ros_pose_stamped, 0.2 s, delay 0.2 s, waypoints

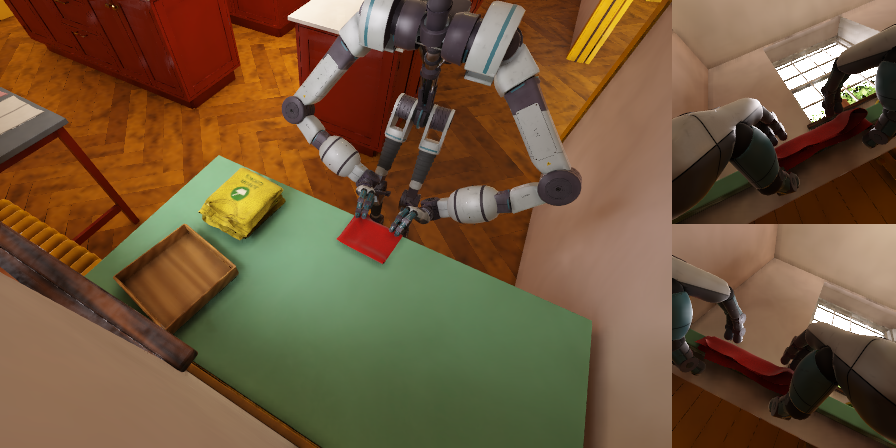R 538 11 -9, 94 24 -25, 24 6 97, 64, tips 21 16 153, 30 100 155, 6 100 155. L 541 149 -11, 94 -23 -25, -25 6 -97, 64, tips 22 -16 153, 30 -100 155, 5 -101 155. Base. Camera 1228 254 974, -51 -26 -82, -49 87 2
right_pose: {position: {x: 0.5384, y: 0.0109, z: -0.0088}, orientation: {x: 0.487, y: 0.624, z: 0.484, w: 0.375}}
right_gripper: {position: 0.0640}
right_thumb: {thumb_x: 0.0213, thumb_y: 0.0155, thumb_z: 0.1531}
right_index: {index_x: 0.0300, index_y: 0.1000, index_z: 0.1547}
right_middle: {middle_x: 0.0061, middle_y: 0.0999, middle_z: 0.1547}
left_pose: {position: {x: 0.5405, y: 0.1489, z: -0.0106}, orientation: {x: -0.489, y: 0.623, z: -0.481, w: 0.377}}
left_gripper: {position: 0.0642}
left_thumb: {thumb_x: 0.0216, thumb_y: -0.0158, thumb_z: 0.1533}
left_index: {index_x: 0.0300, index_y: -0.1002, index_z: 0.1548}
left_middle: {middle_x: 0.0054, middle_y: -0.1005, middle_z: 0.1546}
base: {forward: 0.0000, left: 0.0000, turn_left: 0.000}

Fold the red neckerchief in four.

right_pose: {position: {x: 0.5504, y: 0.0105, z: -0.0116}, orientation: {x: 0.487, y: 0.624, z: 0.483, w: 0.375}}
right_gripper: {position: 0.0648}
right_thumb: {thumb_x: 0.0216, thumb_y: 0.0151, thumb_z: 0.1530}
right_index: {index_x: 0.0298, index_y: 0.1004, index_z: 0.1547}
right_middle: {middle_x: 0.0062, middle_y: 0.0997, middle_z: 0.1547}
left_pose: {position: {x: 0.5509, y: 0.1495, z: -0.0132}, orientation: {x: -0.489, y: 0.623, z: -0.480, w: 0.377}}
left_thumb: {thumb_x: 0.0213, thumb_y: -0.0145, thumb_z: 0.1531}
left_index: {index_x: 0.0300, index_y: -0.0997, index_z: 0.1549}
left_middle: {middle_x: 0.0055, middle_y: -0.1006, middle_z: 0.1546}
base: {forward: 0.0001, left: -0.0002, turn_left: 0.000}
